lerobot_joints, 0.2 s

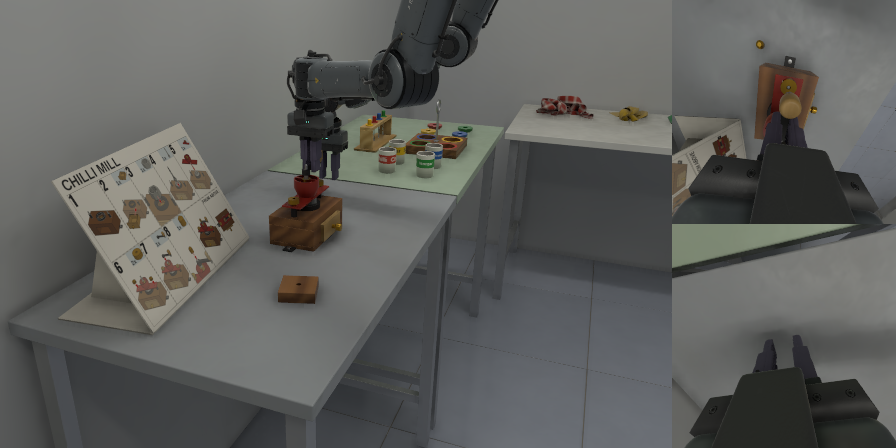R joints 17 4 0 52 -10 -69 96, 495 -274 54, 0 -1 -100, -100 -4 0, 26. L joints 12 -6 -30 75 -27 -88 -30, 418 -16 162, 0 0 -100, -100 -3 0, 11. Torso joints 742. Base. Camera -202 1199 581, 38 -84 -38, -91 -42 0
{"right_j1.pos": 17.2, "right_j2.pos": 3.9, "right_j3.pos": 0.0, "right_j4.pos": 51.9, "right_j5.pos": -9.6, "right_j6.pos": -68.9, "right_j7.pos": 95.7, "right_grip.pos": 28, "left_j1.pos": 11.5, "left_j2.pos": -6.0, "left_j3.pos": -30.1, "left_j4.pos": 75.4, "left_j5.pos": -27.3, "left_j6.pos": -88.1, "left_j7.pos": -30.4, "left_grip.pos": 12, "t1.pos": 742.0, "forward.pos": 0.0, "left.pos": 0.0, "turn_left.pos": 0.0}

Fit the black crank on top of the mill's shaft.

{"right_j1.pos": 17.2, "right_j2.pos": 3.9, "right_j3.pos": 0.0, "right_j4.pos": 51.9, "right_j5.pos": -9.6, "right_j6.pos": -68.9, "right_j7.pos": 95.7, "right_grip.pos": 28, "left_j1.pos": 11.5, "left_j2.pos": -6.0, "left_j3.pos": -30.1, "left_j4.pos": 75.5, "left_j5.pos": -27.3, "left_j6.pos": -88.1, "left_j7.pos": -30.4, "left_grip.pos": 27, "t1.pos": 742.0, "forward.pos": 0.0, "left.pos": 0.0, "turn_left.pos": 0.0}
